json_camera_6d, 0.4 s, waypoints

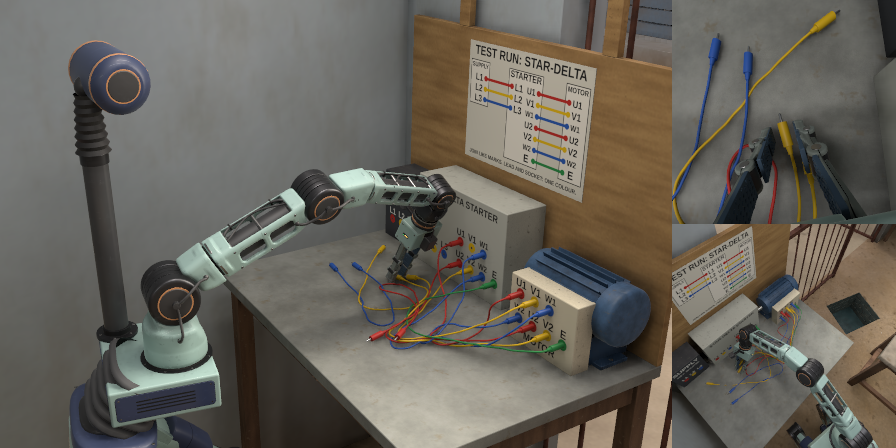R 160 123 2107, -29 71 64, 73 -27 63, 29. Base. Camera 949, -1 -92 -38
{"arm": {"position": [0.160, 0.123, 2.107], "rotation": [-0.616, -0.654, 0.439, 0.732, -0.269, 0.626], "gripper": 0.029}, "base": [0.000, 0.000, 0.000]}

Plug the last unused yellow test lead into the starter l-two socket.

{"arm": {"position": [0.161, 0.124, 2.107], "rotation": [-0.615, -0.653, 0.442, 0.733, -0.267, 0.626], "gripper": 0.000}, "base": [0.000, 0.000, 0.000]}
